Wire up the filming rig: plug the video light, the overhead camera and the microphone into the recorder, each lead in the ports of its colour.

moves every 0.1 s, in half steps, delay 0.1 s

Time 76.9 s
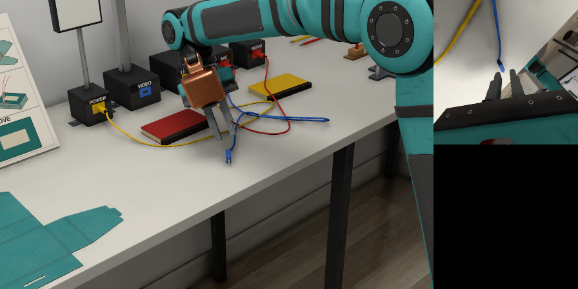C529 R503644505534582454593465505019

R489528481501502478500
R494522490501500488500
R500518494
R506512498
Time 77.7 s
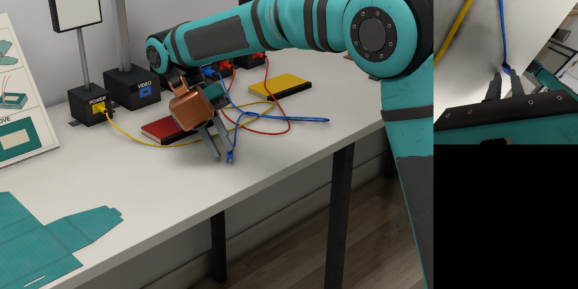C529 R503650502544578455588453504020

R516508499500500506500
R512508499499500520500
R510506498498500536500
R510500498500500546500
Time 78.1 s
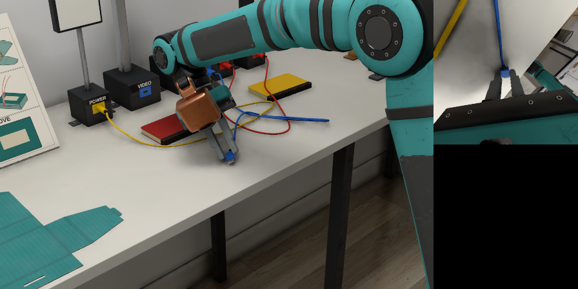C529 R505651502540580455590457504019

R510500498500500550500
R510500500500500550500
R508502500498500548500
R508502500498500540500
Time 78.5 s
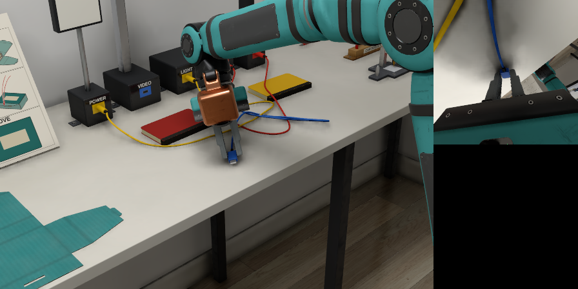C529 R507652502517587454598483505019

R504506498499500530500
hold
hold
hold
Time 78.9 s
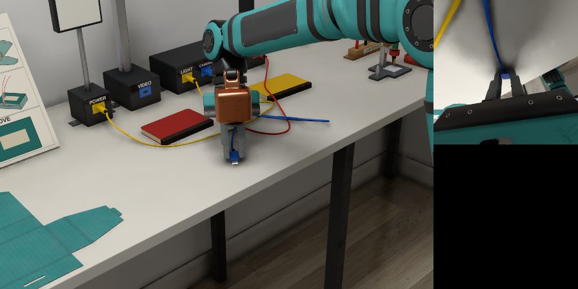C529 R507653502503588453600499505019

hold
hold
R502498498500500500491
R502498498500500500491
R502498500500500500491
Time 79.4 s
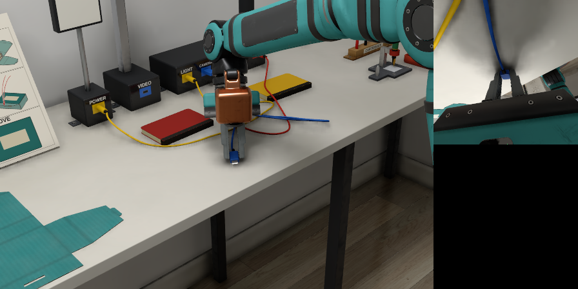C529 R507653502502588453600500505019

hold
R500496500
R500486500
R500470500500502500500
R496440506500510500500
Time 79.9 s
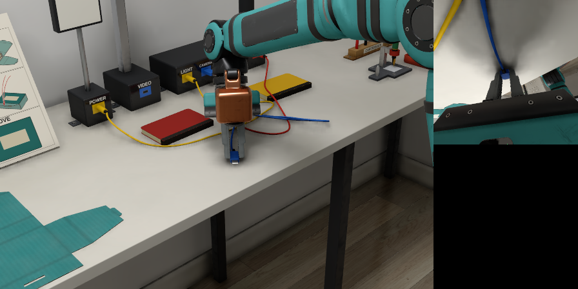C529 R507653502502588453600500505017

R491418514498518500500
R483414521498530502500
R478426526496540502500
R473444529496546502500
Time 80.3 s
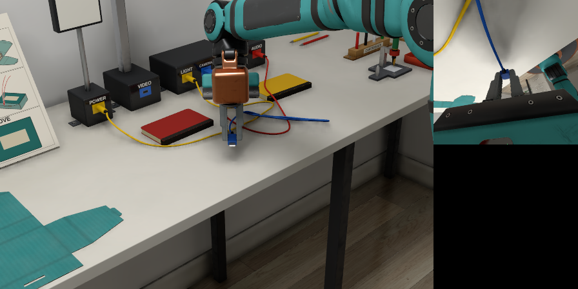C529 R506642504499588453600500496017

R473460529496548500500
R472472529498550500500
R474478529498550500500
R473482527499550503500
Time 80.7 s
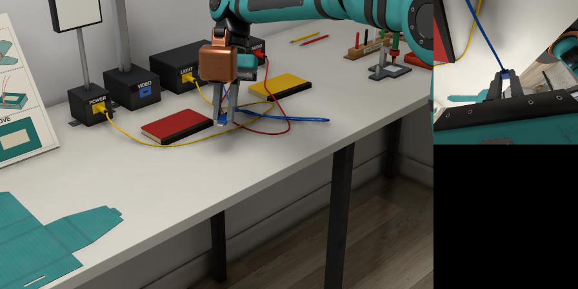C529 R502635509487587452596500474017

R472484528497550503500
R472486529497550504500
R473486529499550503500
R474488529499548503500
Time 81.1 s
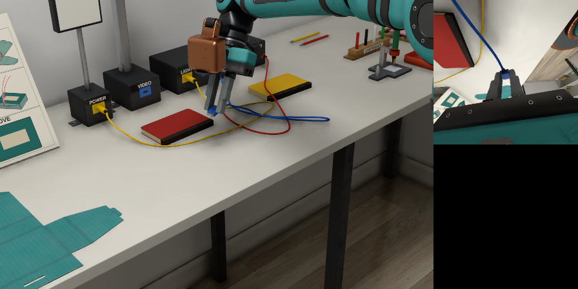C529 R497632514472586457583499444017

R475488530500548503500
R474490531500548503500
R475492531499550501500
R474492530499550502500
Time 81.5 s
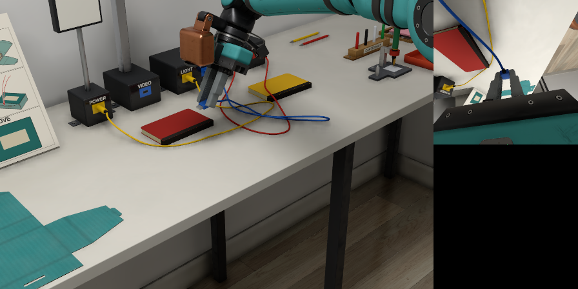C529 R493631520461585466565500424017

R476492529500550503500
R476492530501550503500
R477494531500550504500
R477496531501548503500
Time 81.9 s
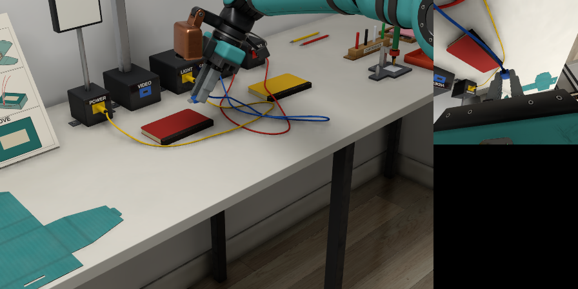C529 R488630525452585478541499409017

R478498532501548503500
R479498531501548502500
R479500530502550502500
R481502532500550502500
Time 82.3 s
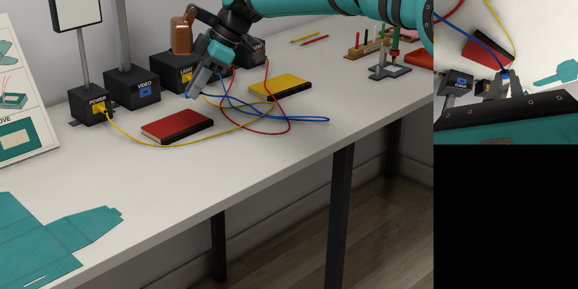C529 R485630530446584492514500401017

R482504531500550502500
R482506532502550502500
R480508531502550504500
R482510531503550504500
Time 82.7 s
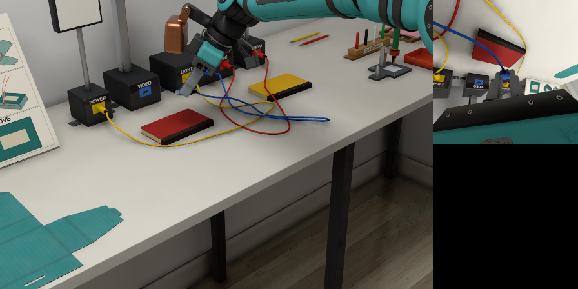C529 R481631536446584507486499401017

R482512530503550503500
R484514530502548501500
R483516530503548501500
R482520532501548502500
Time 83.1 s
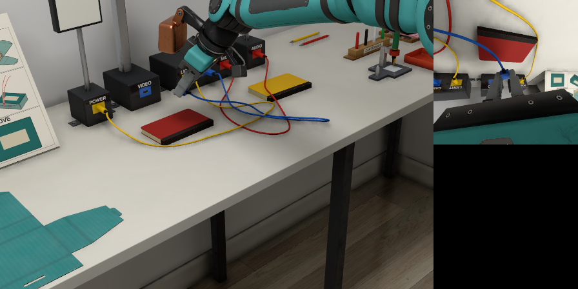C529 R478633541448583523459500409017

R480524535501548502500
R477528538501546502500
R475532540503542500500
R474532540503532500500
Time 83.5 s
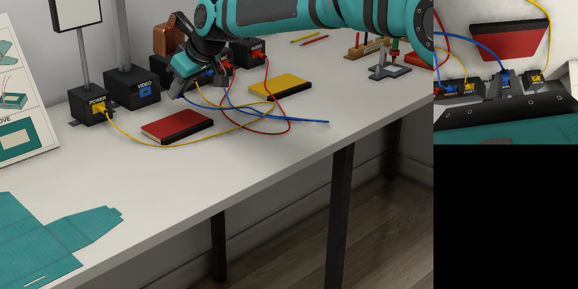C529 R475637547456582536436499423017

R474528536501522501500
R478522529501514501500
R483516522
R487508515
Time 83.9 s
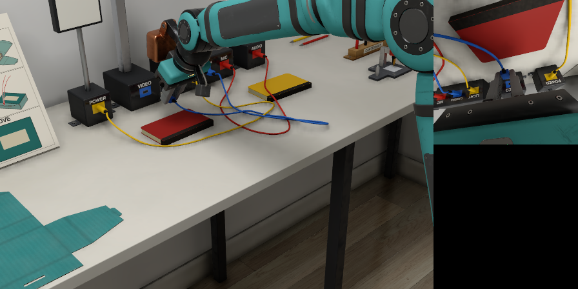C529 R471643554462582543425499434017

R491506511
hold
R499500502
R500498500
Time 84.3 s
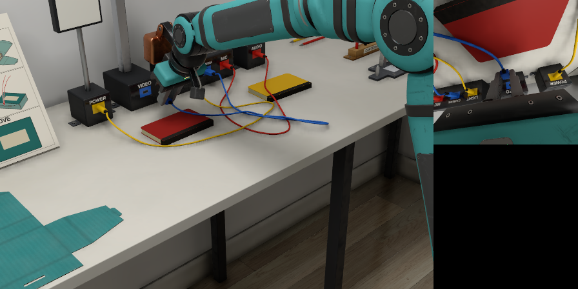C529 R469644556462582544424500435017

hold
hold
R492498506
R483498517
R467500532497500500500
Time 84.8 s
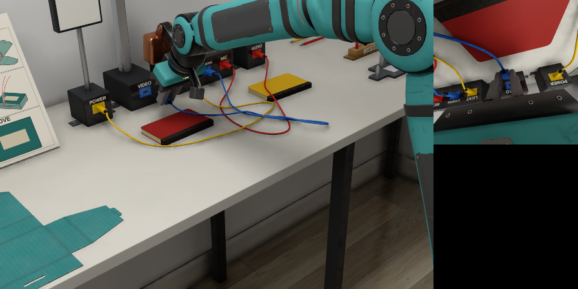C529 R468644557462581544424500435017

R458500543
R457498545
R465496538499498502500
R475496529
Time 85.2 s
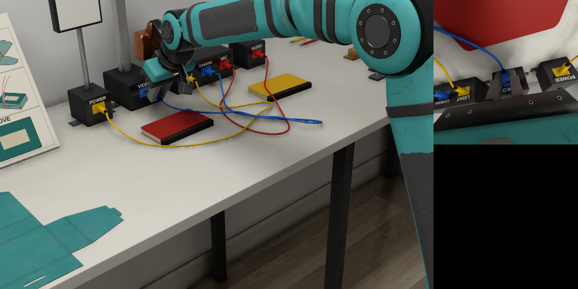C529 R462645563462582543424499435017

R483496520
R486498517
R486496517
R484498518
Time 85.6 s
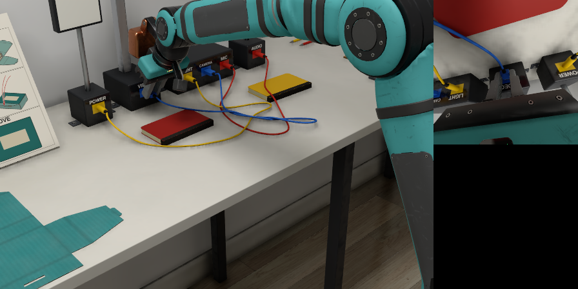C529 R458645567462582542424498435017

R483498520
R487498515
R490498512
R493498508505500504500
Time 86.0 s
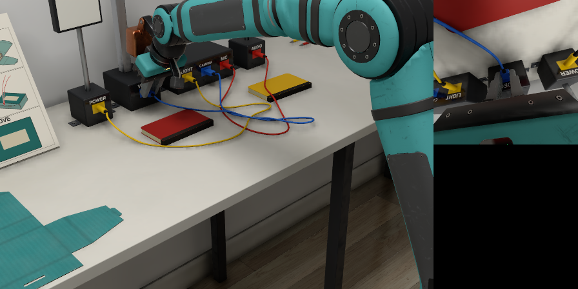C529 R457645568463583541424498435017

R499498502
R501498498
R503498497
R503498497
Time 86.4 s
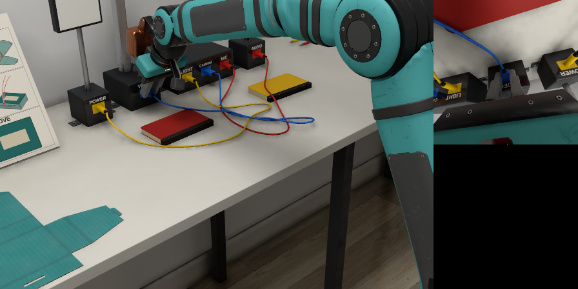C529 R457645568462582542424498435017

hold
hold
R503498497500500500510
hold
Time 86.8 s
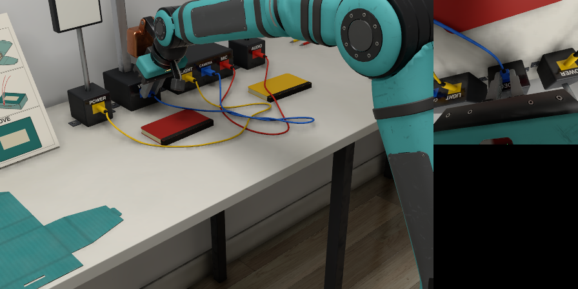C529 R457645568461582542424498435017

hold
R501496498
R504492495
R509482489
R522466477
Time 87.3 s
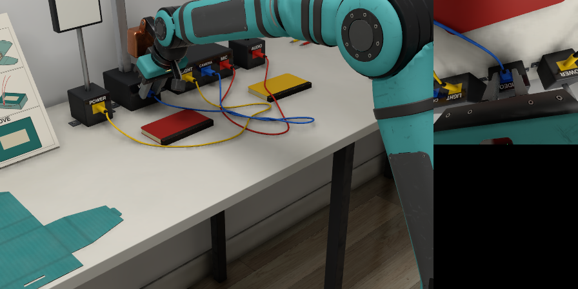C529 R458645568461582542424498435027

R539444465
R562430453
R584426448501500498500
R601424453
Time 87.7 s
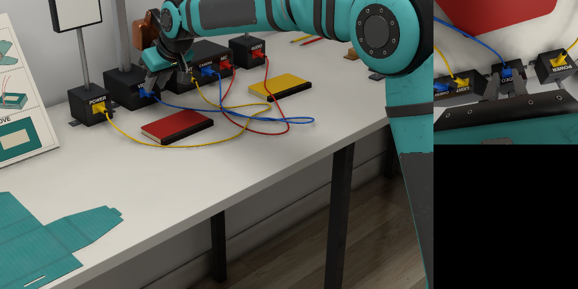C529 R463638563461582542424498435027

R608420464
R607412474
R604406481
R599404483
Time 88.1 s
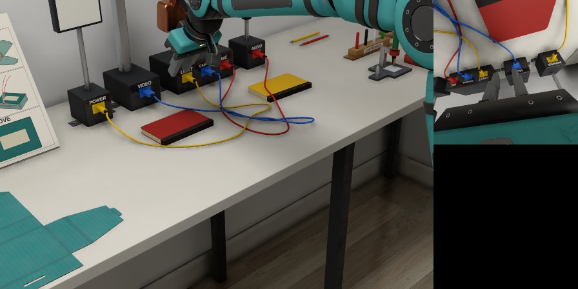C529 R479625557462582543424499435027

R594404486
R583414487
R569428491
R551446494
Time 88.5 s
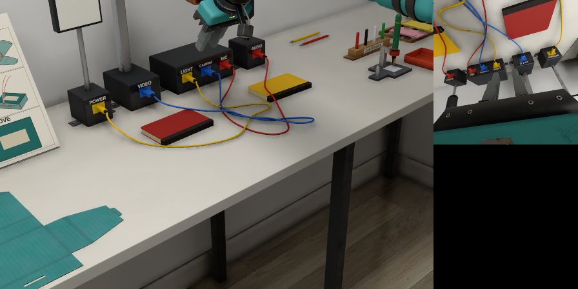C529 R495610555462582543424499435027

R534462495
R521476494
R511484496
R507492498
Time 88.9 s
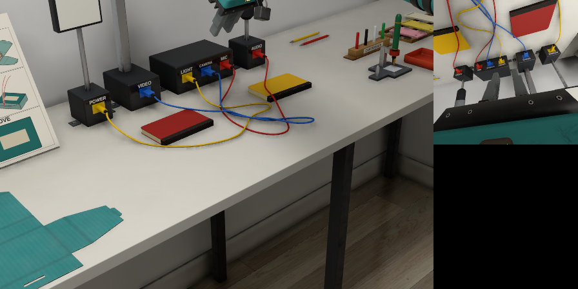C529 R502603554462582543424499435027

hold
hold
hold
hold
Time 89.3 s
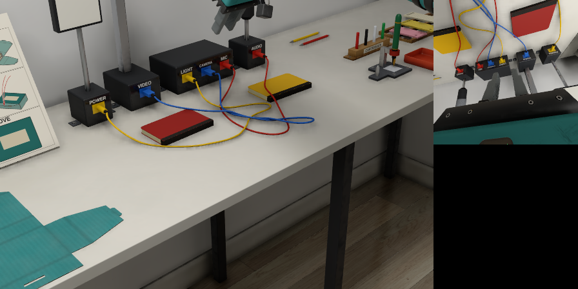C529 R503602554462582543424499435027

hold
hold
hold
hold
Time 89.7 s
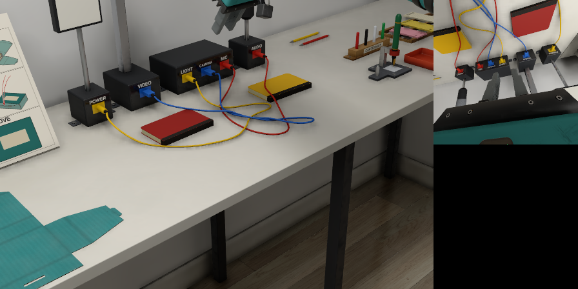C529 R503602554462582543424499435027

hold
hold
hold
hold
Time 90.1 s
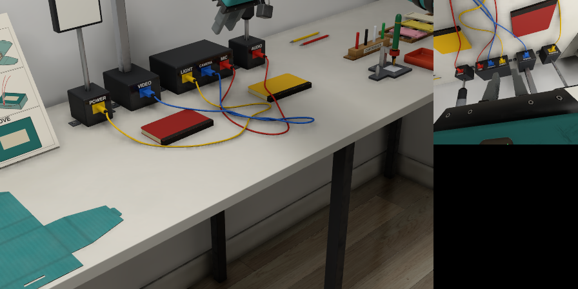C529 R503602554462582543424499435027

done
